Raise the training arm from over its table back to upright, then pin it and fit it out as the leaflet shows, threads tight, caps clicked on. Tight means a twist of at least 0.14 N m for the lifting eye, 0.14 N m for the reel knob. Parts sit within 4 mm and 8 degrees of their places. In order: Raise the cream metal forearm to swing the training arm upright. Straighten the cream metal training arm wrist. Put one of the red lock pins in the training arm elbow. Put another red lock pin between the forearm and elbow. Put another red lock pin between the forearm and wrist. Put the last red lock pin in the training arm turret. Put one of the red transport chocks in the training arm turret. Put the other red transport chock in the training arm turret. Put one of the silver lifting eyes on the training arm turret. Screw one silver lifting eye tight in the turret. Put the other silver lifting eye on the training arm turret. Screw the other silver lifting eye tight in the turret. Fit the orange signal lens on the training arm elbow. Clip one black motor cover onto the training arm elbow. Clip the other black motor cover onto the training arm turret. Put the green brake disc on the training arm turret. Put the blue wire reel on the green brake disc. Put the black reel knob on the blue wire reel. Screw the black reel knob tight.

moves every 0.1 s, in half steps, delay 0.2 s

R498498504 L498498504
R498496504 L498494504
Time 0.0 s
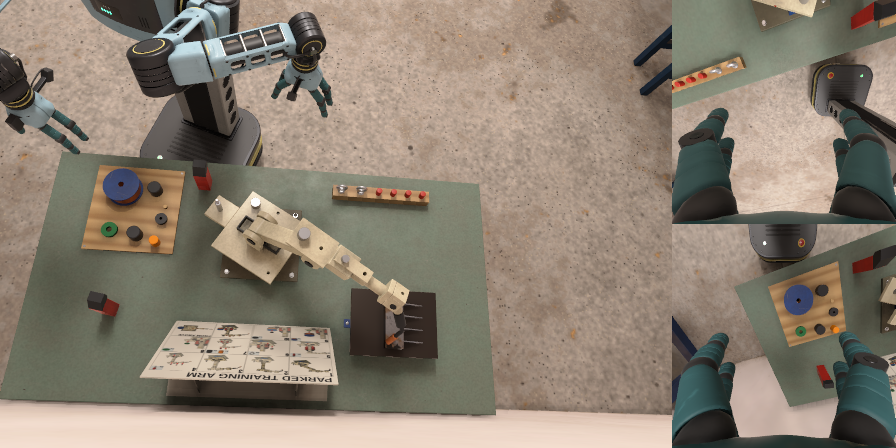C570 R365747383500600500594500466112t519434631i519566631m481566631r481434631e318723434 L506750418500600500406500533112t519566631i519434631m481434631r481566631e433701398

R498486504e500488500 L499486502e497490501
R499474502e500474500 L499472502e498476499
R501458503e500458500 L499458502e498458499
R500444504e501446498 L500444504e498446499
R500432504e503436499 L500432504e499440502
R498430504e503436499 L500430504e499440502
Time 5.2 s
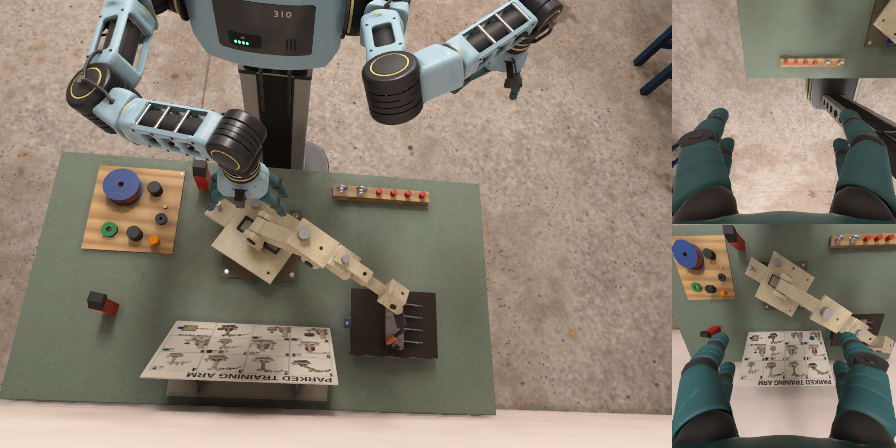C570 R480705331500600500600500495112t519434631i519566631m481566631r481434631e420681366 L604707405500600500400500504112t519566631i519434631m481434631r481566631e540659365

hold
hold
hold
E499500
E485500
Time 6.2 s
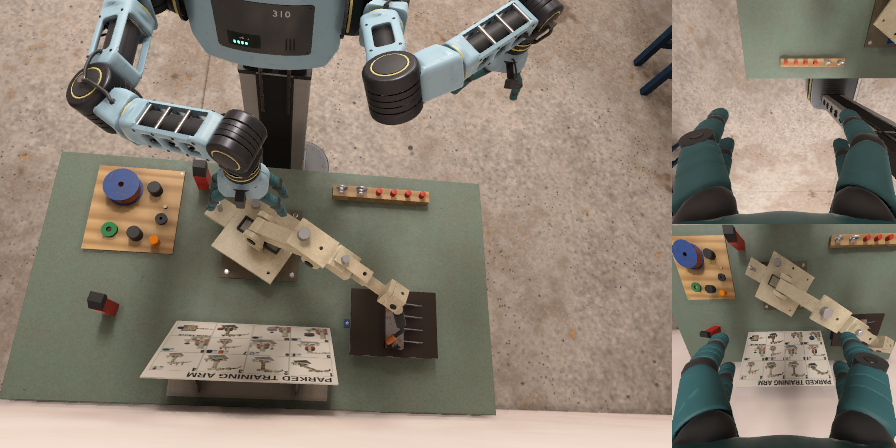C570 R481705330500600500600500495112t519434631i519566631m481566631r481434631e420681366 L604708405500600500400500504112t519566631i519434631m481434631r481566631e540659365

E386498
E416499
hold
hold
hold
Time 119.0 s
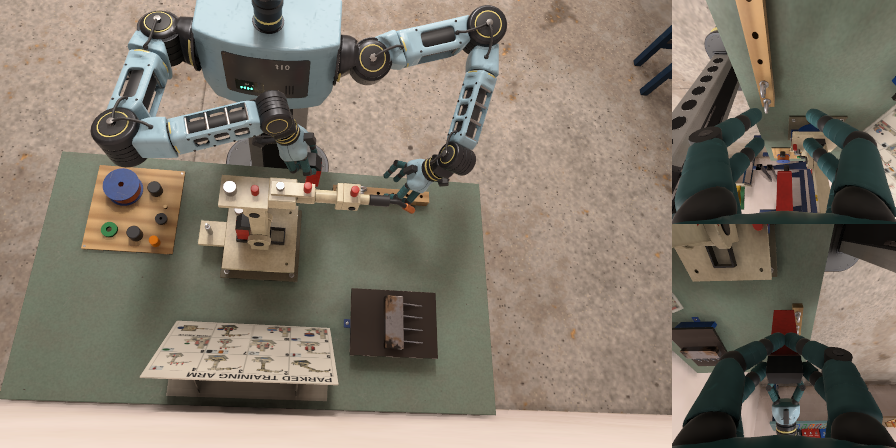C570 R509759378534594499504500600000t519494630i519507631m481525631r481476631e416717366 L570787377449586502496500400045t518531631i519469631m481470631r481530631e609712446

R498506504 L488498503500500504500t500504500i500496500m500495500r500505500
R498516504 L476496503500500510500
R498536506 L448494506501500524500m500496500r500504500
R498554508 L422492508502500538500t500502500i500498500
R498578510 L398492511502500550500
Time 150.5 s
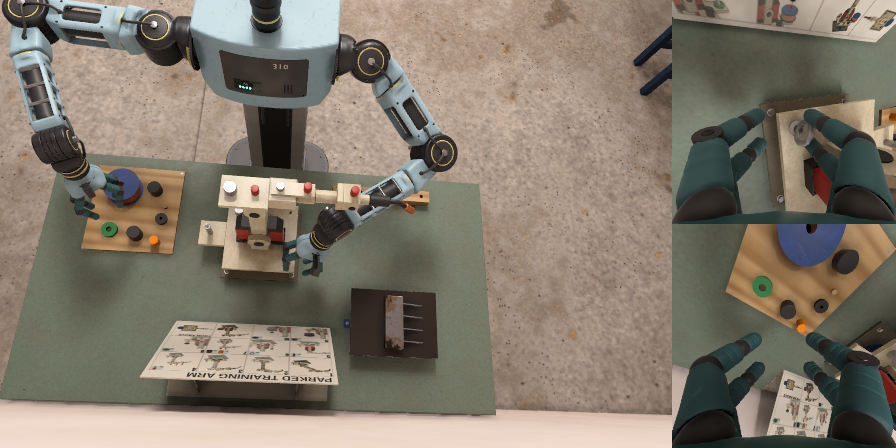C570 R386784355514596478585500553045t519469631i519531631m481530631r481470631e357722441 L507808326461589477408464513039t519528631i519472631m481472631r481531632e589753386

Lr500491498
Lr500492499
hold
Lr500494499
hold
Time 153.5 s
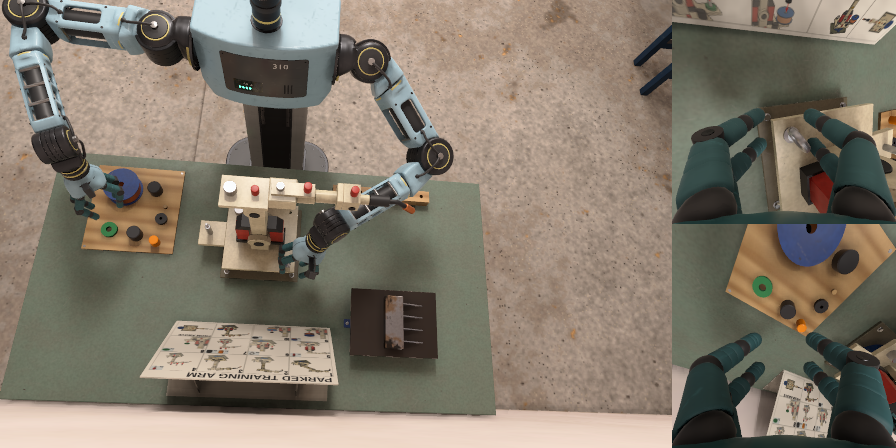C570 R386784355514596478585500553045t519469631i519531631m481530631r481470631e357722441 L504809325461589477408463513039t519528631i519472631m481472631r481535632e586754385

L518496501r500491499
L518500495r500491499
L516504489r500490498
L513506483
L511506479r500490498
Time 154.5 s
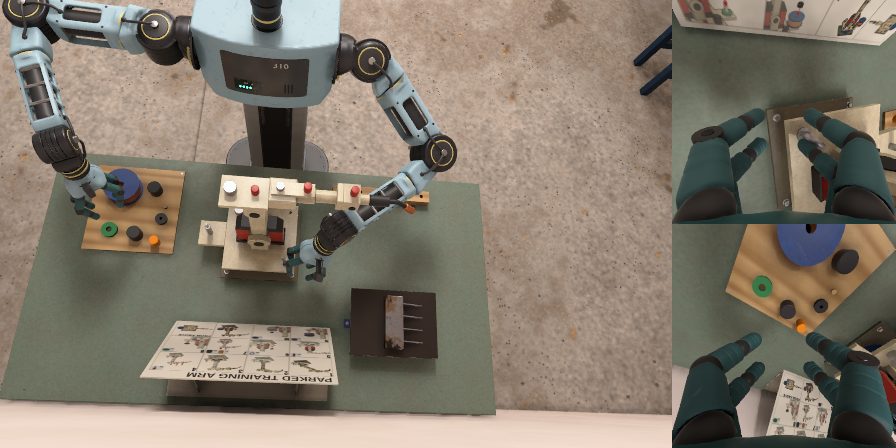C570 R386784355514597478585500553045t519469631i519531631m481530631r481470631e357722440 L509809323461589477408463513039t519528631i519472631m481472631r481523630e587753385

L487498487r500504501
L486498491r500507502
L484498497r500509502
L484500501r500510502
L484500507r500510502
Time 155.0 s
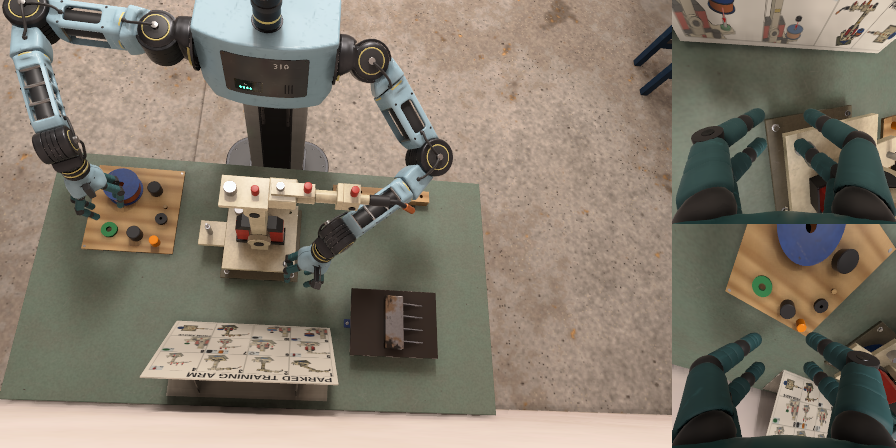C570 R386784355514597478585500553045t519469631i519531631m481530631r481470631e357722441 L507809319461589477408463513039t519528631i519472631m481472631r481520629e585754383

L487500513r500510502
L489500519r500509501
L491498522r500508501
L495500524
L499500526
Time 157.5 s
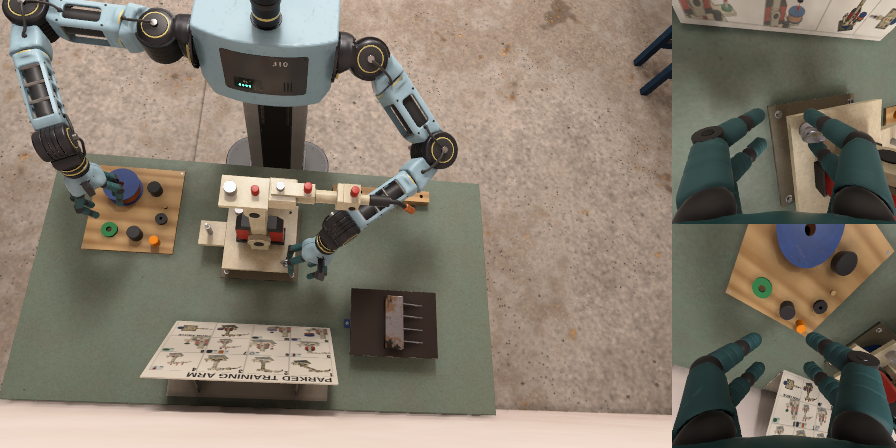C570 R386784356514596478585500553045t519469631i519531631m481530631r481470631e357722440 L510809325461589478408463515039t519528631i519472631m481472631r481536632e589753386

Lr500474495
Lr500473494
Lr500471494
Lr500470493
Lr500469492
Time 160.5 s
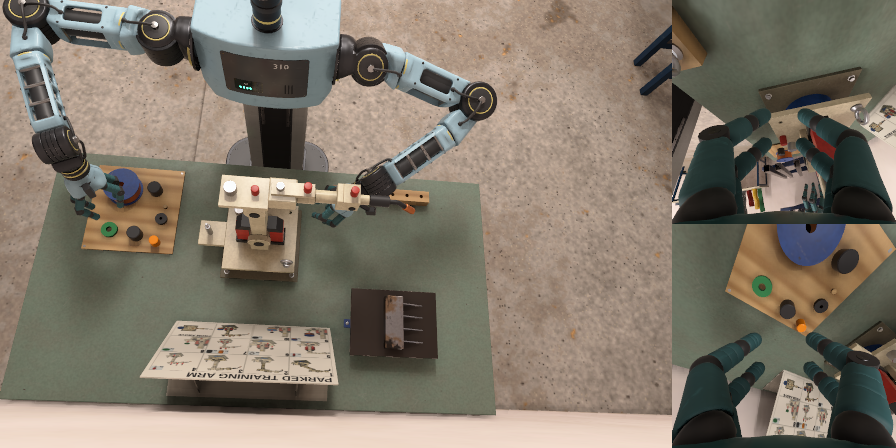C570 R386784355514597478585500553045t519469631i519531631m481530631r481470631e357723441 L524800365445584499484488402027t519522631i519479631m481478631r481522631e609736413

L569530611512490501500
L560548589
L545554562
L530552537
L519540519
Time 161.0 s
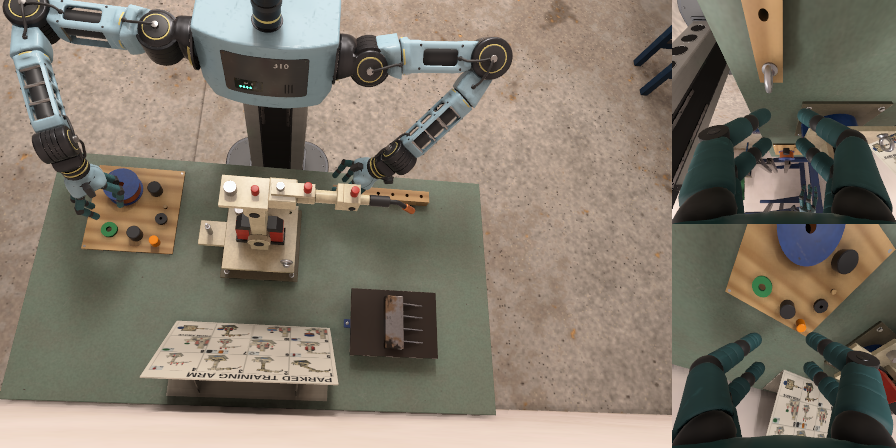C570 R386784355514596478585500553045t519469631i519531631m481530631r481470631e357723440 L538806387443582502497500400027t519522631i519479631m481478631r481522631e611713429

hold
L504510506
hold
hold
hold
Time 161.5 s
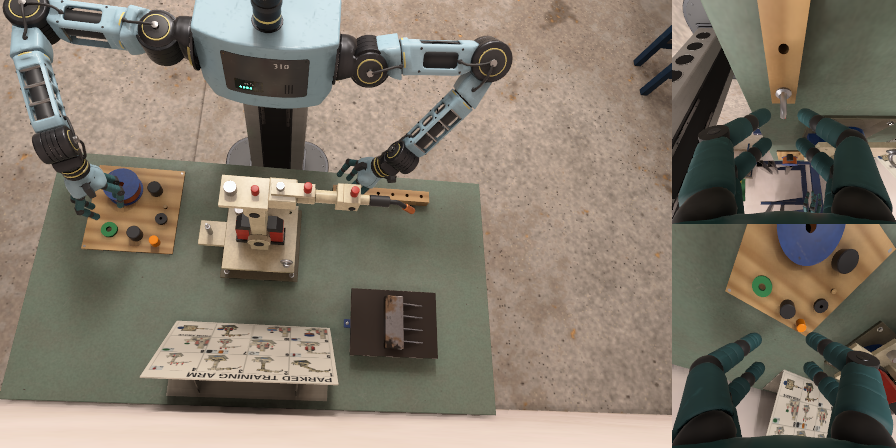C570 R386784355514597478585500553045t519469631i519531631m481530631r481470631e357723440 L540811390443582502496500400027t519522631i519479631m481478631r481522631e611714428

L500504502
L500510502
L500522502500500502500
L500530502
L500536502
L498536502t500495500i500505500m500505500r500495500
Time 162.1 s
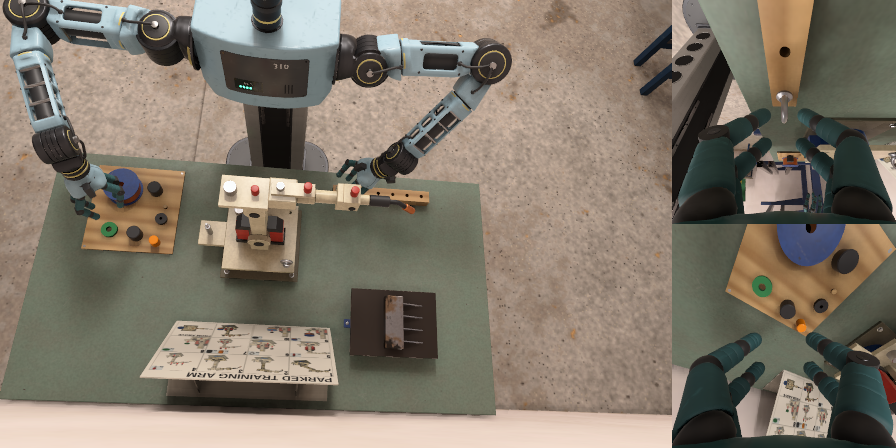C570 R386784355514597478585500553045t519469631i519531631m481530631r481470631e357723440 L540813390443582502496500400027t519522631i519479631m481478631r481522631e611715428

L500530502
L500522502t500494500i500505500
Lt500498500i500502500
Lt500493498i500509497m500509497r500491497
Lt500497499i500503499m500503499r500497499
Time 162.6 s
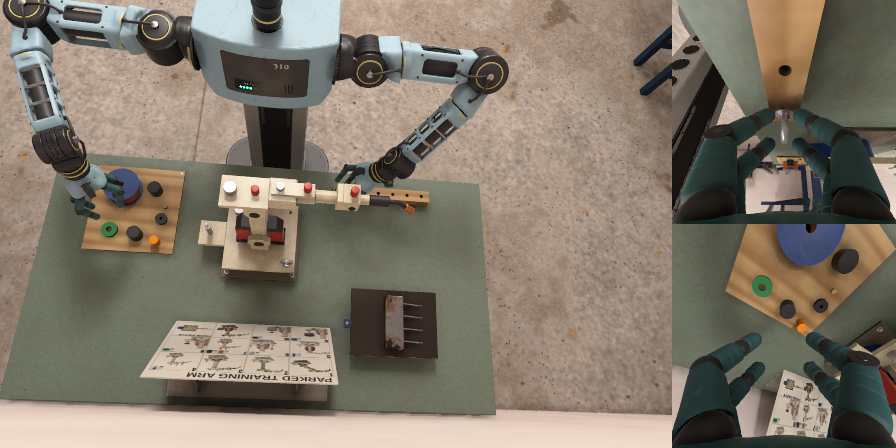C570 R386784355514597478585500553045t519469631i519531631m481530631r481470631e357723440 L540819390442582502496500400017t519516631i519483631m481483631r481517631e612720425

Lt500494498i500509497m500508497r500491497
Lt500497501i500501502m500501502r500499502
Li500501502m500501502r500499502
Lt500503501i500496502m500501502r500499502
Lm500504500r500496500
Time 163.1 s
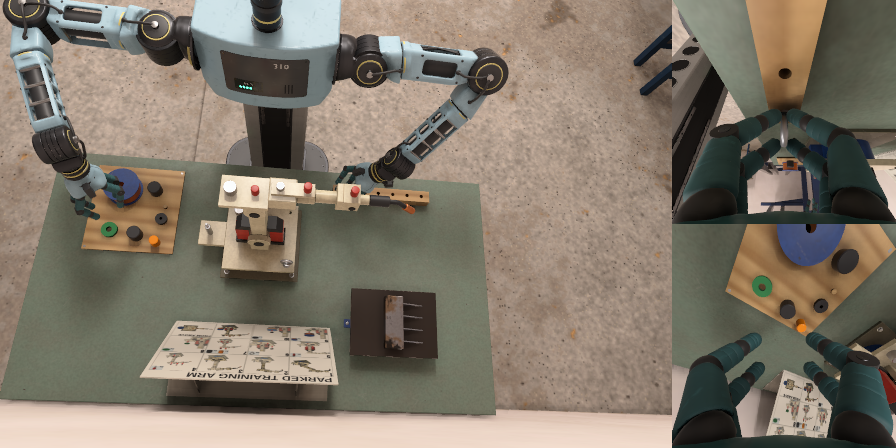C570 R386784355514597478585500553045t519469631i519531631m481530631r481470631e357723440 L540820390443582502496500400005t519510630i519489630m481489630r481511630e612721425

Li500497500m500505500r500495500
Lt500498499i500503499m500502499r500498499
Lt500492497i500512495m500510495r500490495
Lt500487494i500520491m500518490r500482490
Lt500487494i500521489m500521488r500478488
Lt500493497i500512495m500514493r500486493
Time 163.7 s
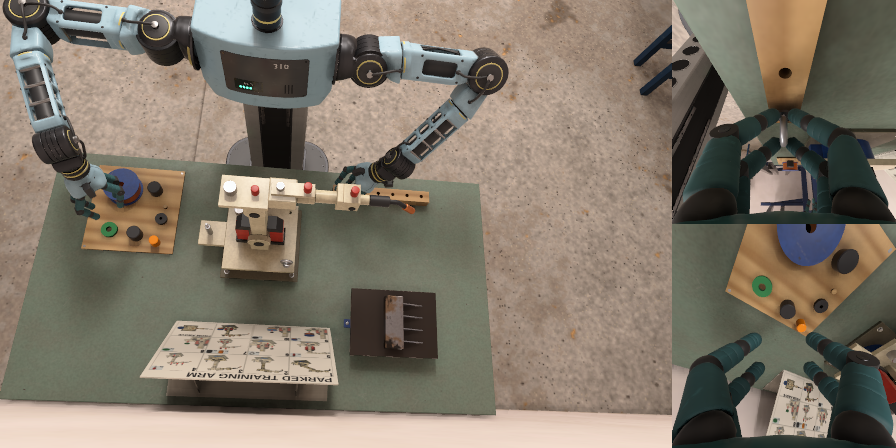C570 R386784355514597478585500553045t519469631i519531631m481530631r481470631e357723440 L540820390443582502496500400004t519510630i519490630m481491631r481509631e612721425

L500492500
L500482500
L500460498
L496442496
L487422487e495462522
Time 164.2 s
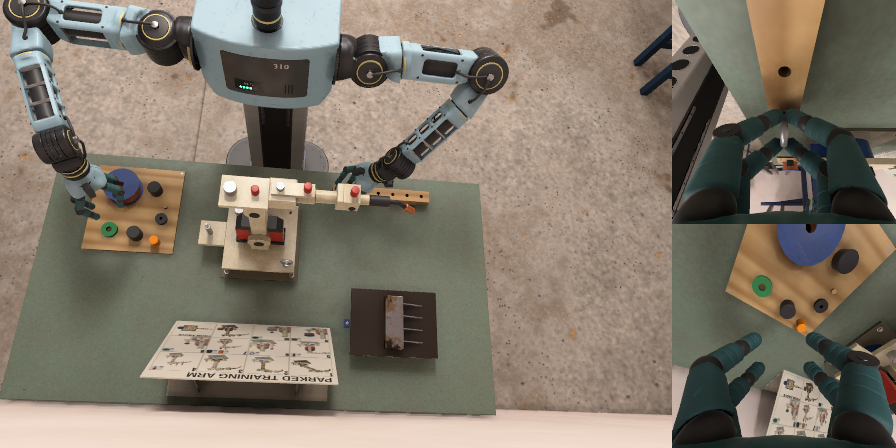C570 R386784355514597478585500553045t519469631i519531631m481530631r481470631e357723440 L540819390443582502496500400000t519509629i519492630m481492630r481508630e612720425

L477412475t499492497i500513494m500514493r500485493e497470522
L458406456t499491496i500515492m500517491r500483491e500496508
L441408439t499489495i500517491m500519490r500481490
L418422426i500518490r500480489
L404440422
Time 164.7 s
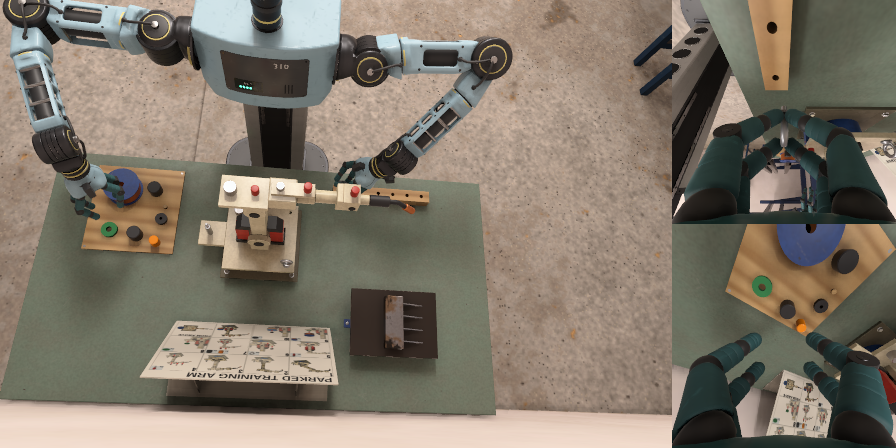C570 R386784355514597478585500553045t519469631i519531631m481530631r481470631e357723440 L537804386443582502497500400000t519508629i519492630m481492630r481508630e611714429

L390470427
L385496435
L388522451
L398540467
L419552482
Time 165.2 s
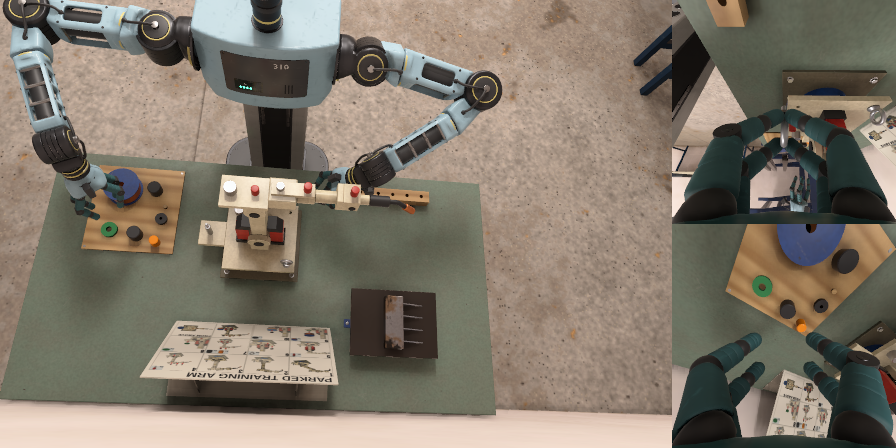C570 R386784355514597478585500553045t519469631i519531631m481530631r481470631e357723440 L518794371443582503496501400000t519508629i519492629m481492630r481507630e610734414

L441552491
L466544498
L486532501r500483491
Li500519490m500515492r500486492
hold
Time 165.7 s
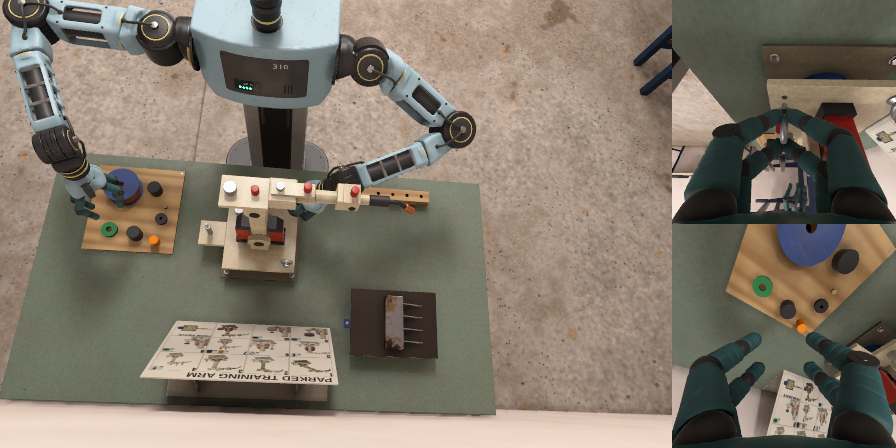C570 R386784355514597478585500553045t519469631i519531631m481530631r481470631e357723441 L502803366443582503496501400001t519509630i519492630m481495629r481504629e600751402

hold
L500500502
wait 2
L502500502500500502500t500488494r500487493
hold
L502500502500498506500
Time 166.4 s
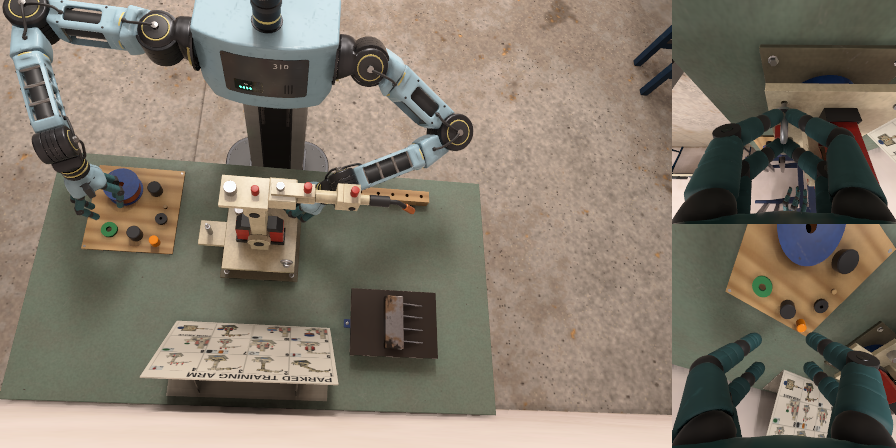C570 R386784355514597478585500553045t519469631i519531631m481530631r481470631e357723441 L502805366443582502496500400001t519509630i519492630m481495629r481504629e600753402

L502500502500498510500
L502502502503498512500
L502502502503498514500
L504502502503498514500t499487494i500520489m500514493
L504502502501500514500
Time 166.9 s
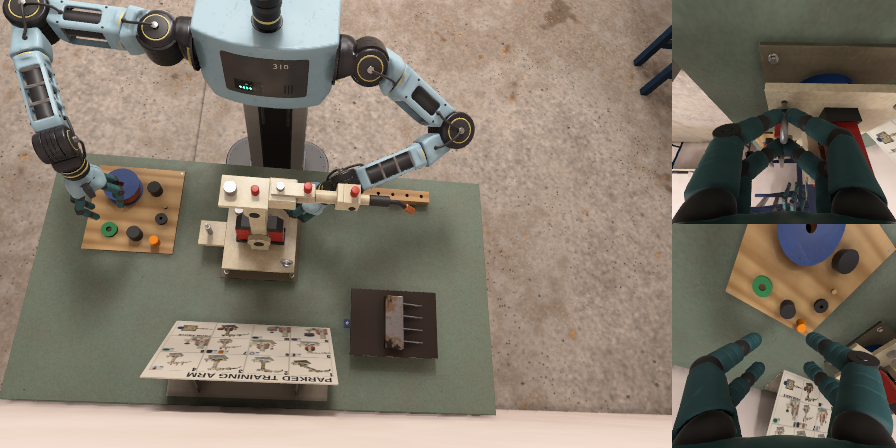C570 R386784355514597478585500553045t519469631i519531631m481530631r481470631e357723440 L502805366439579502497501400001t520509629i519492630m481495629r481504629e601752403

L504502500501500514500
L502502500501498512500
L502506500500498510500
L502508502500498508500
L502510502
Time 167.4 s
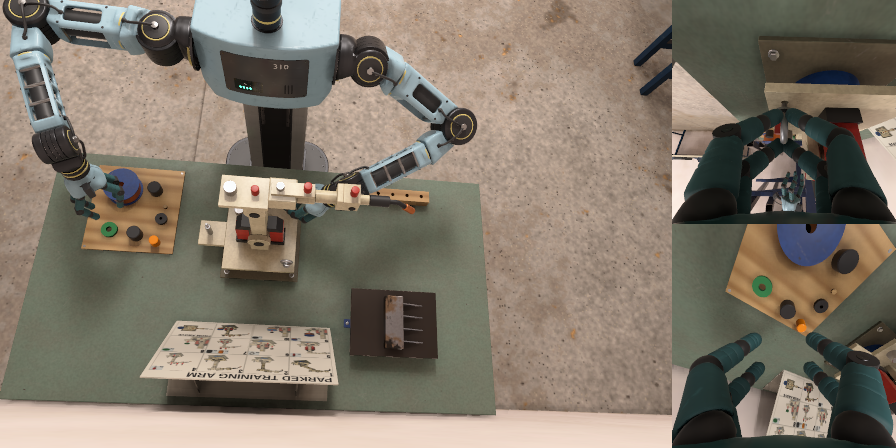C570 R386784355514597478585500553045t519469631i519531631m481530631r481470631e357723440 L502806366432573503498502400001t520509629i519492630m481495629r481504629e602751406

L500512502r501488494
hold
hold
hold
L500508502
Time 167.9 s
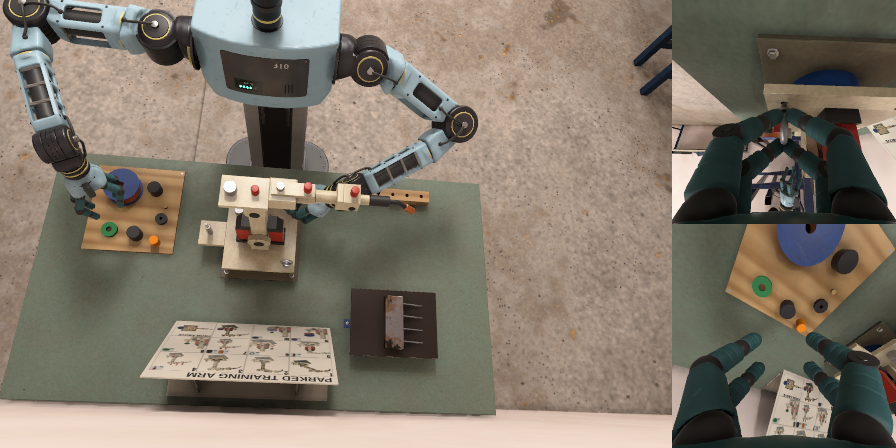C570 R386784356514596478585500553045t519469631i519531631m481530631r481470631e357723440 L502806366429570502499501400001t519509629i519492630m481495629r481504629e603751407

L500504502
L500500502
L498498502
L498496504500500500500t499487493i501520488m501513493r501488494
L498498504500498502500
L498500504498498502500
L500504502
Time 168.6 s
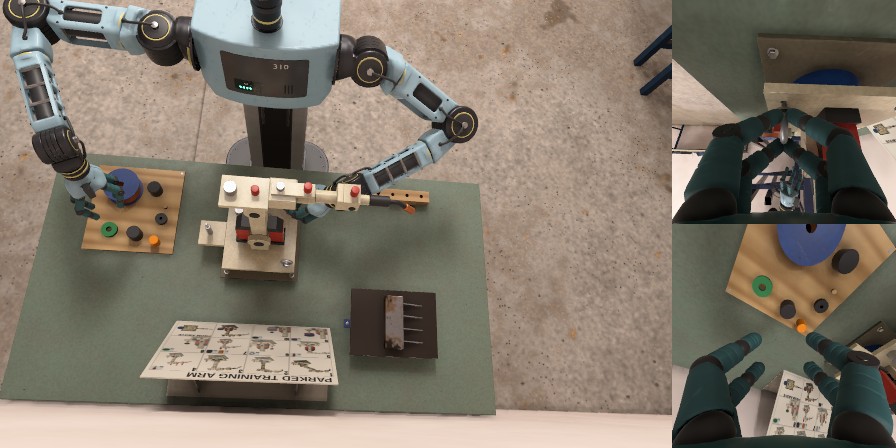C570 R386784355514597478585500553045t519469631i519531631m481530631r481470631e357723440 L502806366429571502499502400001t519509629i519492630m481495629r481504629e603751407

L500506502
L500508502
L500508502i501520489m501512494r501488495
hold
hold
L500506502i501520489m501512494r501488494
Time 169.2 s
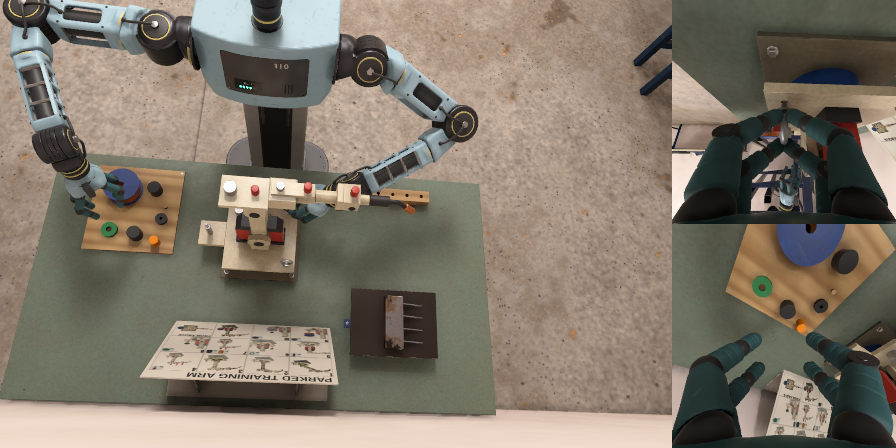C570 R386784356514596478585500553045t519469631i519531631m481530631r481470631e357723440 L502806366428570501499501400001t519509629i519492629m481495629r481504629e603751407

L500502502
L500498502
L500496502500500502500
L500496502500502506500i501521488m501512494r501489494
L500498502500502510500
L502502502i501521488m501512494r501489494
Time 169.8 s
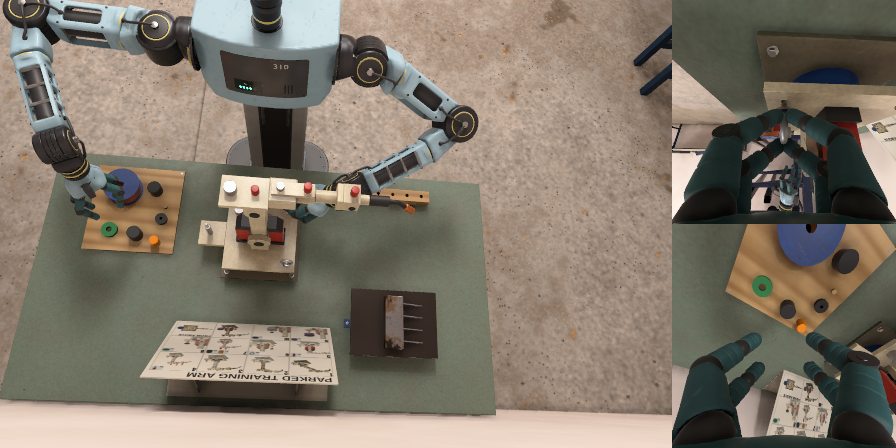C570 R386784355514597478585500553045t519469631i519531631m481530631r481470631e357723440 L502806366428570501499501400001t519509629i519492629m481495629r481504629e603751407

L502506500500502508500i501521488m501512494r501489494e500496498
L502508500i501521488m501512494r501489494
L502508502i501521488m501512494r501489495
L500508502i501521488m501512494r501489495
Li501521488m501512494r501489495
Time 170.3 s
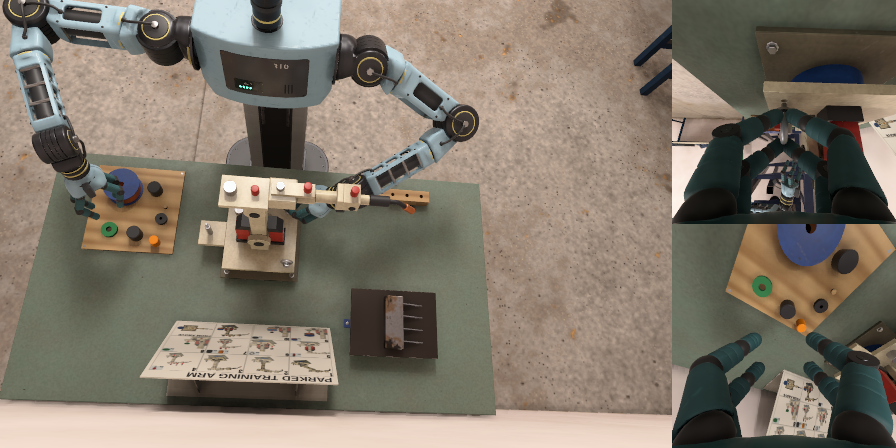C570 R386784355514596478585500553045t519469631i519531631m481530631r481470631e357722440 L502806366425566502498501400001t519509629i519492629m481495629r481504629e603750408

Lt499486493i501521488m501512494r501489494
Li501521488m501512494r501489494
Li501521488m501512494r501489494
Li501521488m501512494r501489495
L500506502i501521488m502512494r502489495
L500504502i501521488m502512494r502489495
L502500502i501521488m502512494r502489495
L504498502500500502500i501521488m502512494r502489495
L506496502498500504500i501521488m502512494r502489495
L508498504498500508500i501521488m502512494r502489495
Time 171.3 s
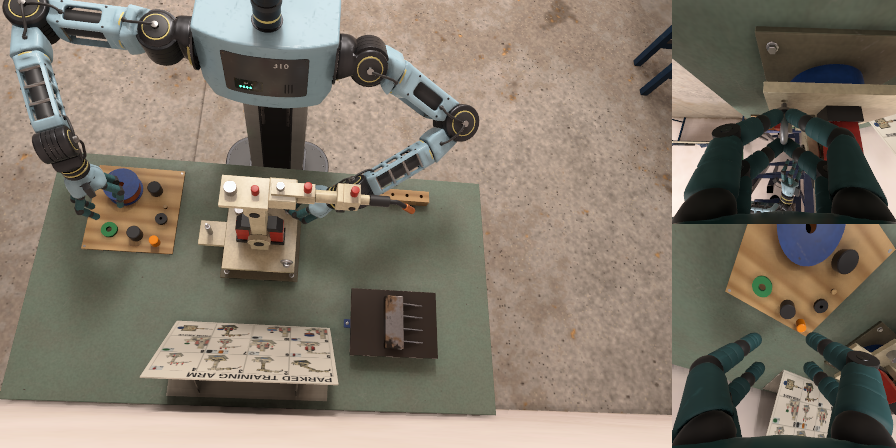C570 R386784355514597478585500553045t519469631i519531631m481530631r481470631e357722440 L502806366424565502498501400001t519509629i519492629m481495629r481504629e603750408

L510500504498498508500i501521488m502512494r502489495
L510504502500498508500i502521488m502512494r502490495
L508508500500498506500i502521488m502512494r502490495
L504510502500500504500i502521488m502512494r502490495
L502508502i502521488m502512495r502490495
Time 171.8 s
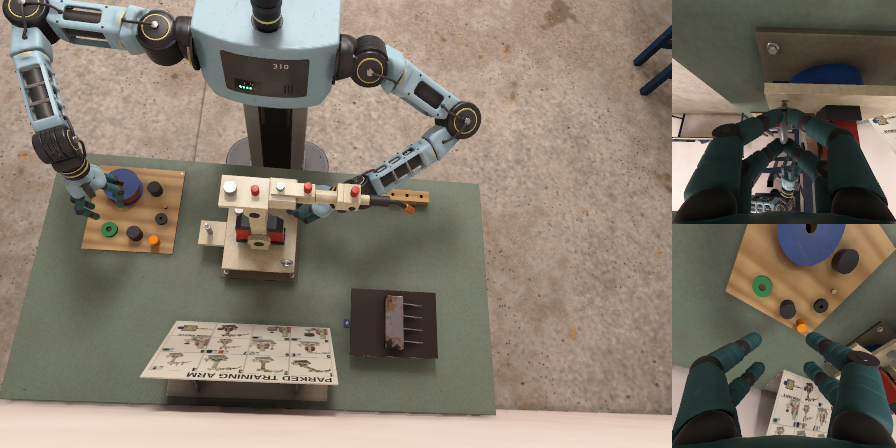C570 R386784355514596478585500553045t519469631i519531631m481530631r481470631e357722440 L503806366421562502499501400001t519509629i519492629m481495629r481504630e604749410

Li502521488m502512495r502490495
Li502521488m502512495r502490495
Li502521488m502512494r502490495
Li502521488m502512494r502489495
Li502521488m502512494r502489495
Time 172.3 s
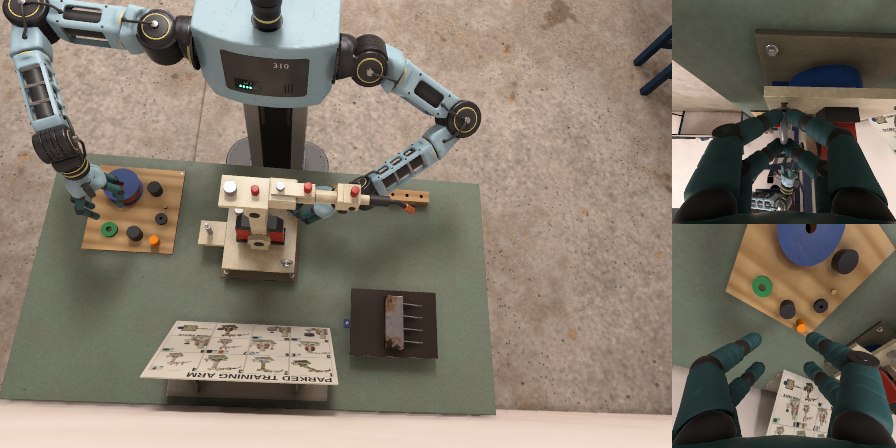C570 R386784355514597478585500553045t519469631i519531631m481530631r481470631e357722440 L503806366420560502498501400001t519509629i519492629m481495630r481504630e604749410

Lt498486493i502521488m502512494r502489495
L500504502i502521488m502512494r502490495
L500500502i502521488m502511495r502490495
L500496502500500496500t499486493i502521488m502511495r502490495
L498492502500500492500i502521488m502512495r502490495
L496490502499502486500i502522488m502512494r502490495
L496490502499502482500i502522488m502512494r502490495
L494492502499502476500i502522488m502512494r502490495
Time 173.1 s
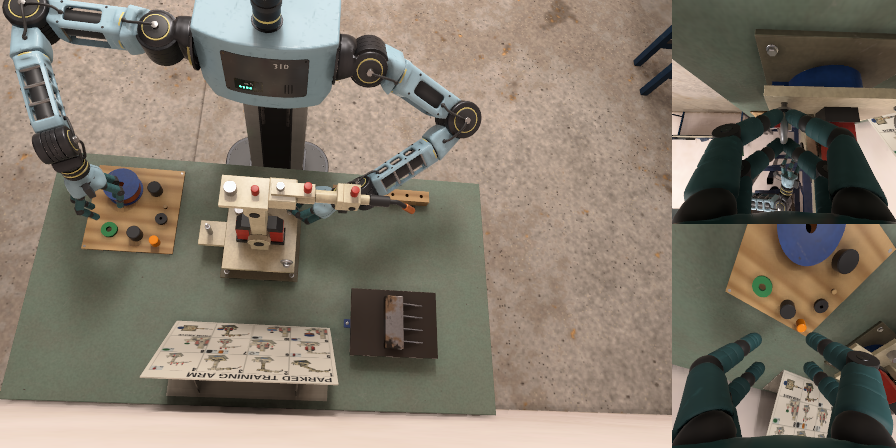C570 R386784355514597478585500553045t519469631i519531631m481530631r481470631e357723440 L503806366421562502498501400001t518509629i519492629m481495630r481504630e604749410

L494494502499502474500i502522487m502512494r502490495
L494496500499502472500i502522487m502512494r502490495
L494496500497502472500i502522487m502512494r502490495
L496496500497502478500i502522487m502512494r502490495
L496496500497502484500i502522487m502512494r502490495
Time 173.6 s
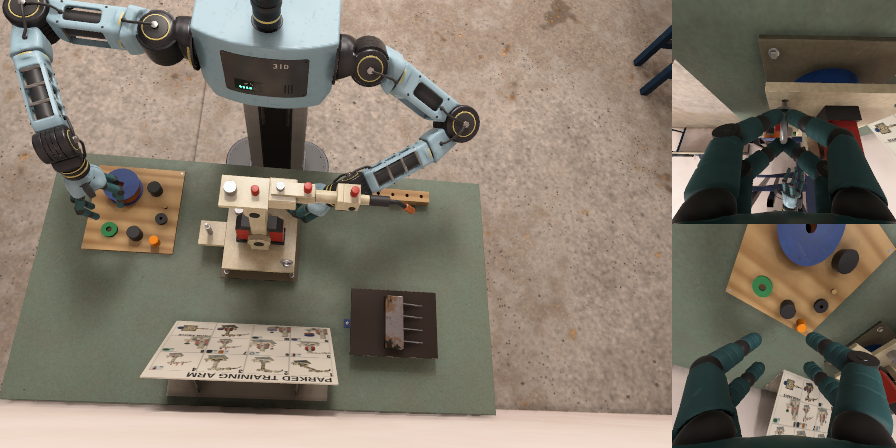C570 R386784355514597478585500553045t519469631i519531631m481530631r481470631e357722440 L502805367432573503497501400001t518509629i519492629m481495630r481504630e603750406

Li502522487m502512494r502490495
Li502522487m502512494r502490495
L502498502500500498500i502522487m502512494r502490495
Li501522487m502512494r502490495
Li501522487m502512494r502490495
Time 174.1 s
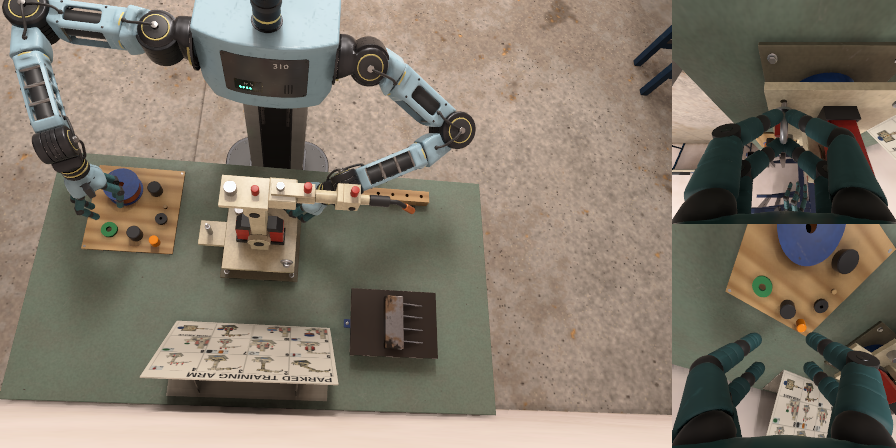C570 R386784355514597478585500553045t519469631i519531631m481530631r481470631e357722440 L502805366440580502496500400001t518509629i519492629m481495630r481504630e601751402

Li501522487m502512494r502490495
L500500502i501522487m502512494r502490495
Li501522487m502512494r502490495
L500502502502500502500i501522487m502512494r502490495
L502502502504500502500i501522487m502512494r502490495
L502504502i501522487m502512494r502490495
L502506502i501522487m502512494r502490495
L500508502502500502500i501522487m501512494r502490495
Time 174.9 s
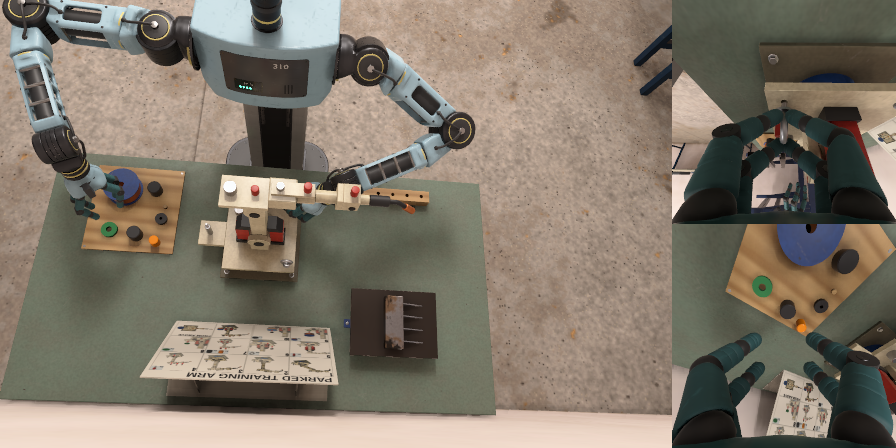C570 R386784355514597478585500553045t519469631i519531631m481530631r481470631e357722440 L502805366440580503496501400001t518509629i519492629m481495630r481504630e601751402

L500508502i501522487m501512494r501490496
Li501522487m501512494r501490496
Li501522487m501512494r501490495
Li501522487m501512494r501490495
Li501522487m501512494r501490495
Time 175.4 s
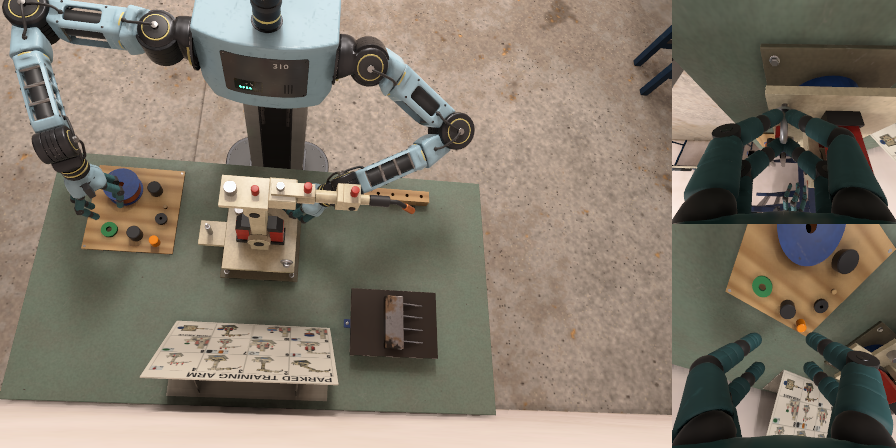C570 R386784355514597478585500553045t519469631i519531631m481530631r481470631e357722440 L502806366439579504496502400001t518509629i519492629m481495630r481504630e600752402

Li501522487m501512494r501490495
Li501522487m501512494r501490495
Li501522487m501512494r501490495
L502500500i501522487m501512494r501490495
L502502500i501522487m501512494r501490495
L502504502i501522487m501512494r501490495
L502504502i501522487m501512494r501490495
L502504502i501522487m501512494r501490495
L502504502t500489495i501517491m501509496r501493497
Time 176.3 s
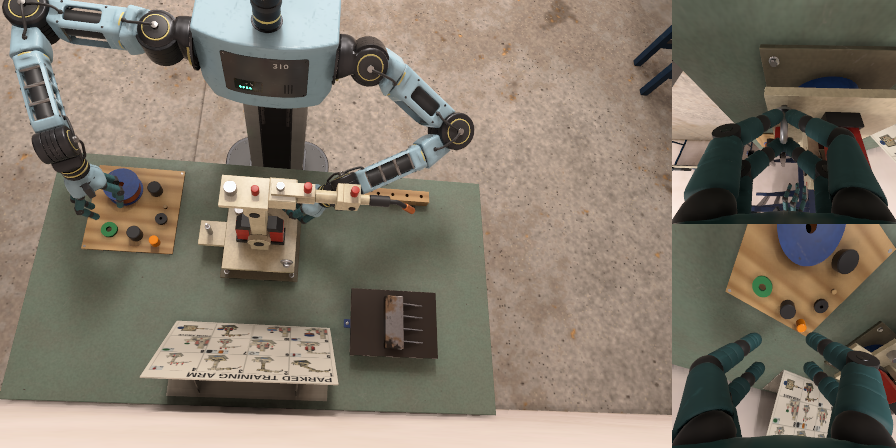C570 R386784355514597478585500553045t519469631i519531631m481530631r481470631e357722440 L502807366439579504496502400001t518509629i519492629m481495630r481504630e600752402

Lt500496499i500506498m500503499r500498499
L502500502t500501500i500499500m500499500r500501500
Lt500503500i500497500m500497500r500503500
L502498502t500500499i500500499m500500499r500500499
L502494502t500501500i500499500m500498500r500502500
L502486502t500509500i500491500m500487500r500514500
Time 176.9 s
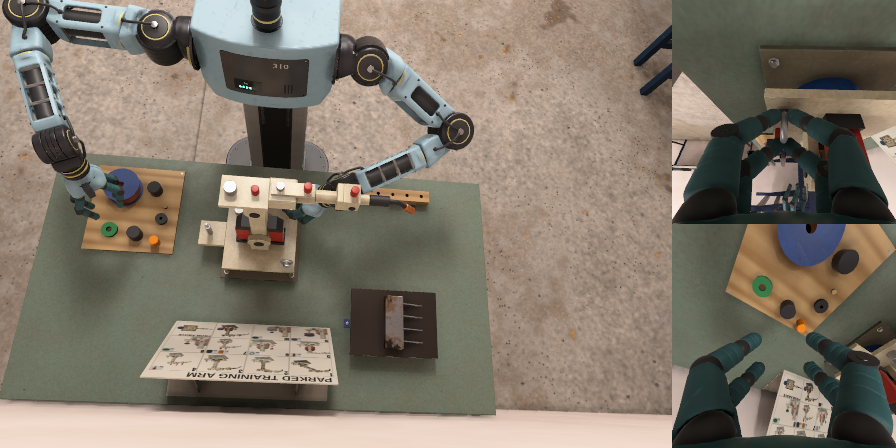C570 R386784355514596478585500553045t519469631i519531631m481530631r481470631e357722440 L502807366439579504496502400006t519511630i519489630m481493630r481507630e600752402

L502474502496506498500t500521501i500481501m500476500r500525500
L502466502492514498500t500516501i500485501m500481500r500520500
L504468502486528497500t500507501m500490500r500511500
L506474502480540495500r500503500
L510482502474554493500
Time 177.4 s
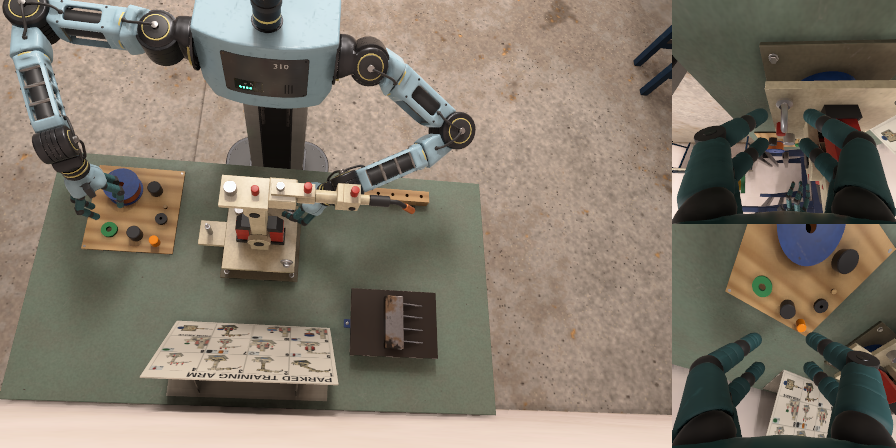C570 R386784355514597478585500553045t519469631i519531631m481530631r481470631e357722440 L502803366440580505492500400038t519529630i519474631m481473631r481527631e601751402

L510490504468566494500
L512496503466576496500
L512500503464582496500
L514500501466582498500
L512500503468582498500
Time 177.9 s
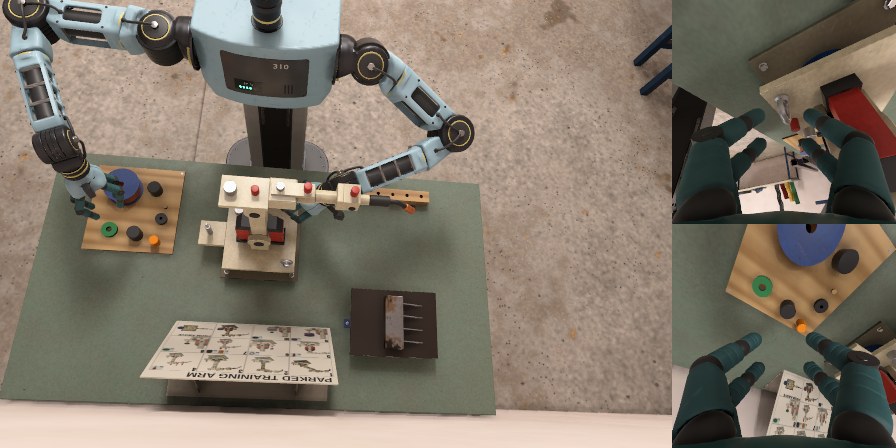C570 R386784355514597478585500553045t519469631i519531631m481530631r481470631e357722440 L504801367447584512452482414039t519528631i519473631m481472631r481528631e599750399

L514500503468582500500
L512502503470584501500
L512502503474580503500
L510506504478570503500
L508512502484554503500
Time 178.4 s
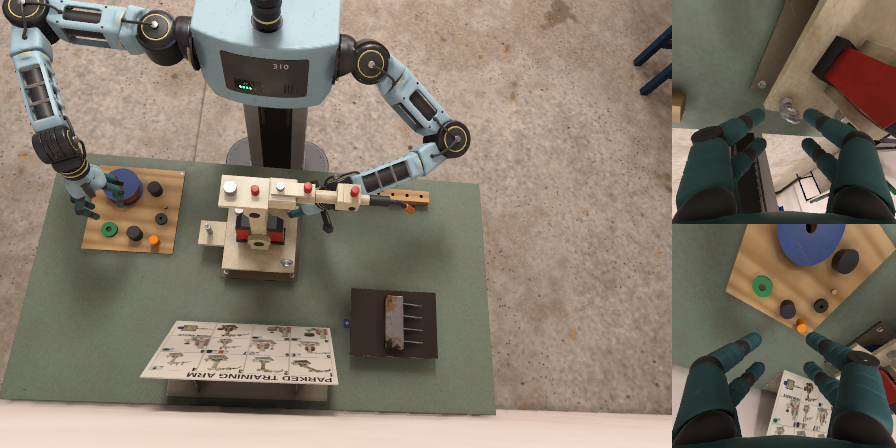C570 R386784355514597478585500553045t519469631i519531631m481530631r481470631e357722440 L507801367457588521414468460039t519528631i519473631m481472631r481528631e597751395

L506518502488540501500
L504526502492524500500
L504530504
L502526502
L502520502
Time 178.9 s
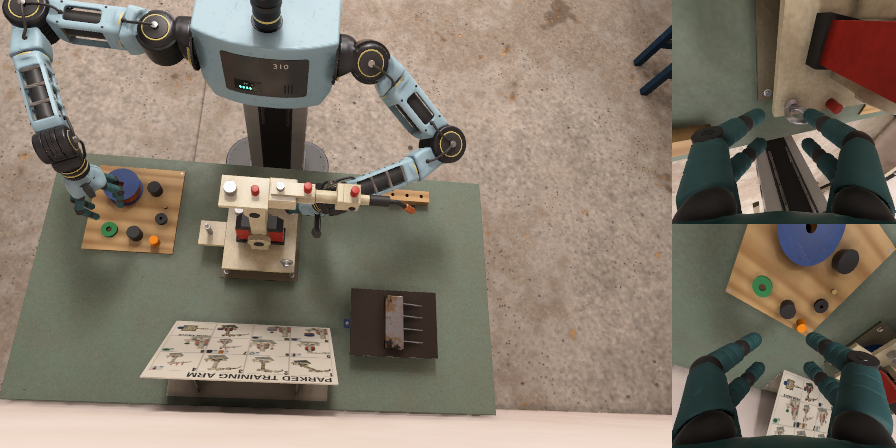C570 R386784355514597478585500553045t519469631i519531631m481530631r481470631e357722441 L508805367464590525407464493039t519528631i519473631m481472631r481528631e594752392

L496514502
L492510506
L488508511
L489506515
L491504520
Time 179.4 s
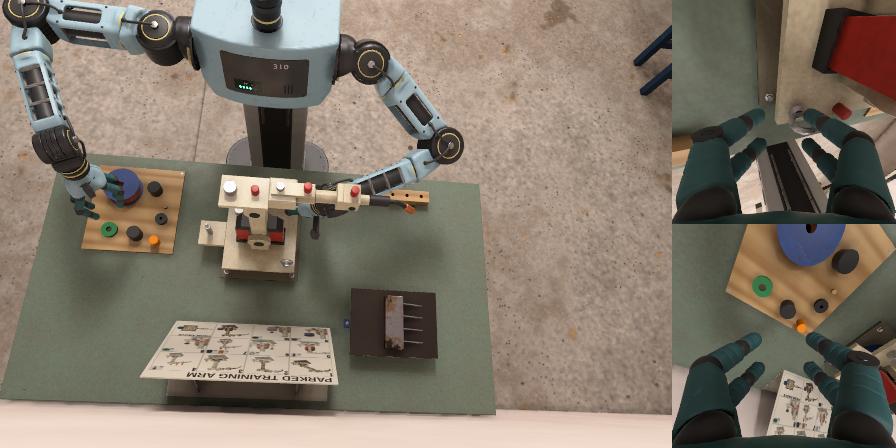C570 R386784355514597478585500553045t519469631i519531631m481530631r481470631e357722441 L507808368464590525407464494039t519528631i519473631m481472631r481528631e593754392

L493504522
L497502526
L499500526t499501500
L503500528t499502500
L507500526
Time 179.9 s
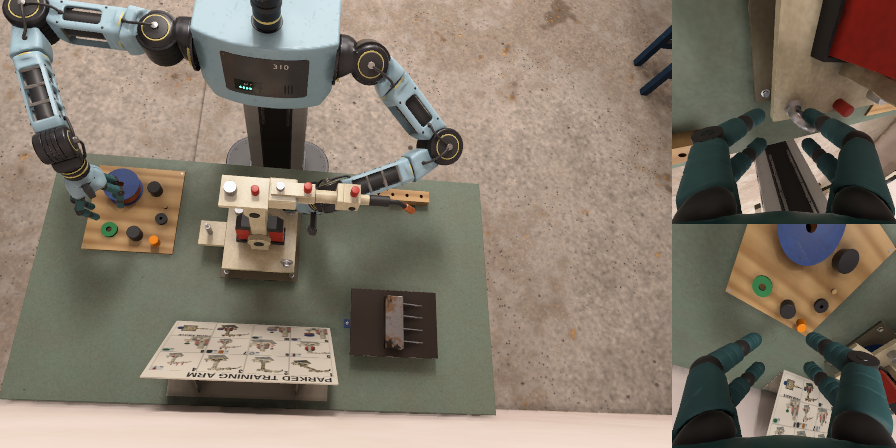C570 R386784355514597478585500553045t519469631i519531631m481530631r481470631e357722441 L506809371464590525407464493038t519527631i519473631m481472631r481528631e593755393

L511498523t499500500
L515500517t499498500
L517500511t500497500
L516500505
L518500499t500496500
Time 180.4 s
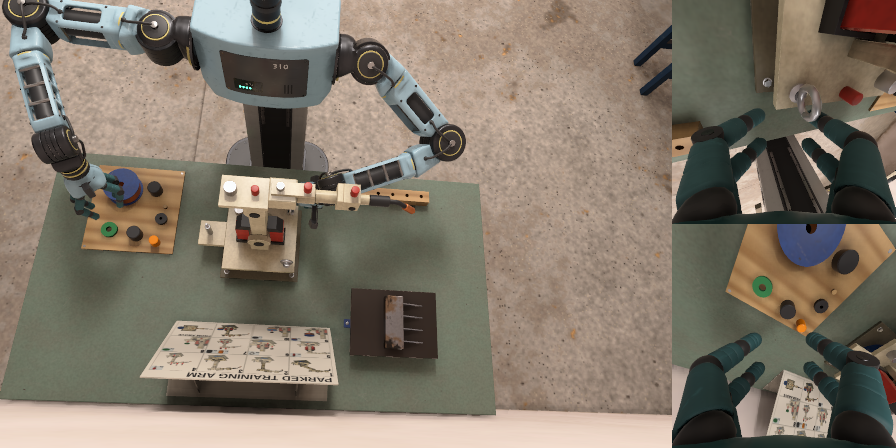C570 R386784355514596478585500553045t519469631i519531631m481530631r481470631e357722441 L507809375464590525407464494042t518531631i519473631m481472631r481528631e595754395

L516500493t500496500
L515500487t500496500
L515500483t501496499
L513500479t501496499
L509500476
